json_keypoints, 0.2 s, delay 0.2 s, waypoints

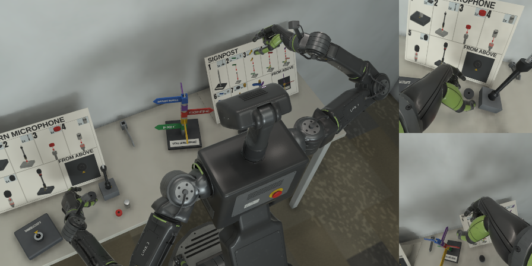R 380 -221 499, 33 70 -64, 90 -43 0, 26, tips 15 18 124, 15 76 126, 6 43 74, -10 40 66, -21 39 60. L 314 461 73, 36 -61 -71, -86 -50 0, 39, tips 15 -9 124, 15 -84 125, 6 -43 75, -10 -40 66, -21 -39 59. Base. Camera -491 480 1590, 48 -28 -83, -44 -90 5
{"right": {"points": [340.7, -304.3, 575.5, 359.2, -210.8, 498.9, 401.1, -230.5, 498.9], "thumb": [15.1, 18.0, 124.3], "index": [15.0, 75.5, 125.7], "middle": [5.9, 43.1, 74.1], "ring": [-9.7, 40.0, 65.8], "little": [-21.4, 39.3, 59.6]}, "left": {"points": [271.1, 534.1, 158.3, 288.4, 445.9, 73.4, 339.6, 475.8, 73.5], "thumb": [14.9, -9.3, 124.2], "index": [14.6, -83.8, 125.2], "middle": [6.4, -43.5, 74.6], "ring": [-9.9, -39.9, 65.7], "little": [-21.2, -39.4, 59.4]}, "base": [0.0, 0.0, 0.000]}

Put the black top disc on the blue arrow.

{"right": {"points": [342.2, -304.8, 575.7, 358.8, -211.0, 499.0, 401.5, -230.3, 499.0], "thumb": [15.2, 17.7, 124.3], "index": [14.9, 75.9, 125.7], "middle": [5.8, 43.3, 74.1], "ring": [-9.7, 39.9, 65.8], "little": [-21.2, 39.4, 59.7]}, "left": {"points": [293.3, 536.8, 139.5, 300.1, 448.2, 54.6, 349.2, 467.6, 54.8], "thumb": [14.9, -14.3, 124.2], "index": [15.1, -77.9, 125.2], "middle": [6.4, -43.5, 73.6], "ring": [-9.9, -39.9, 65.8], "little": [-21.1, -39.2, 59.2]}, "base": [0.0, -0.2, 0.000]}
